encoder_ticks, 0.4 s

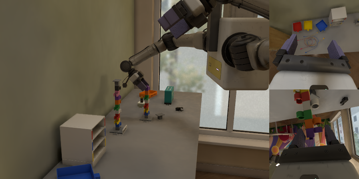R joints 85 68 -115 80 111 -102 -158, 372 -516 208, -69 17 -71, -23 -97 0, 60. L joints 69 107 -27 138 -77 67 11, 325 388 608, 76 -16 -63, -40 -88 -26, 94. Torso joints 437. Base. Camera 419 1217 643, 1 -97 -25, -100 -1 0
3017,2820,739,2955,3316,885,248,60,2832,3269,1746,3622,1176,2812,2173,94,437,0,0,2048

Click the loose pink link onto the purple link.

3060,2855,765,2973,3263,881,247,60,2833,3270,1745,3623,1177,2811,2173,94,437,0,0,2048
